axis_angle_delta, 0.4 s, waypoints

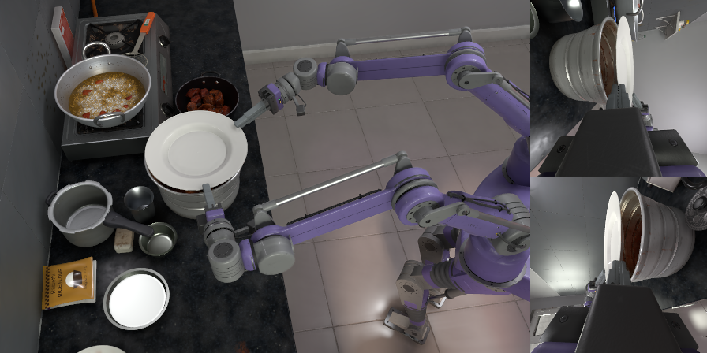R 663 307 199, 31 92 -24, -5 -24 -97, 0. L 601 529 199, 74 -63 -24, 17 -18 97, 0. Camera 92 1030 1213, 33 -49 -81, -83 -56 1

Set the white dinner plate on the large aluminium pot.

right position: 0.7 -0.5 -0.1; rotation: -0.31 -0.80 -0.52 0.7; gripper: 0.0
left position: 0.9 -0.4 -0.1; rotation: 0.70 -0.69 0.18 0.6; gripper: 0.0
